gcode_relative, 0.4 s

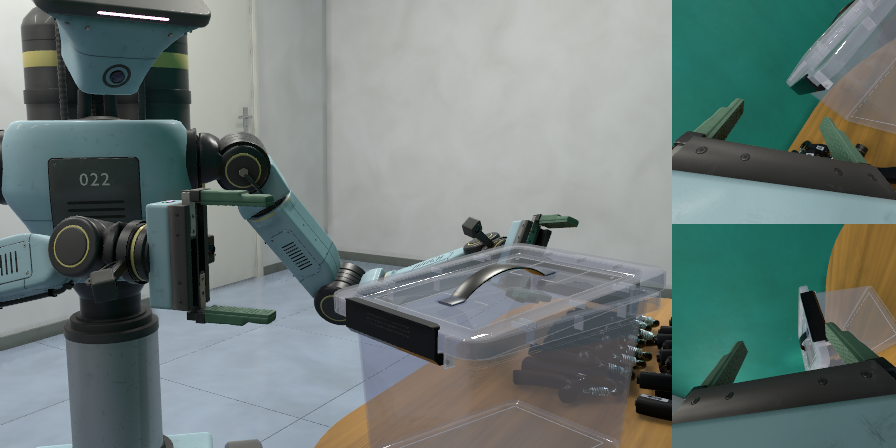R 568 226 245, 49 87 0, 1 0 -100, 110. L 358 669 186, 98 7 17, 19 -43 -88, 107. Camera 1270 169 383, -97 19 -14, 19 98 -1

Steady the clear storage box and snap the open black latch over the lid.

T1 G91 G1 X-0.9 Y-24.2 Z0.3
T2 G91 G1 X-25.2 Y14.5 Z20.4 A0.0 B0.0 C0.0 S110.0
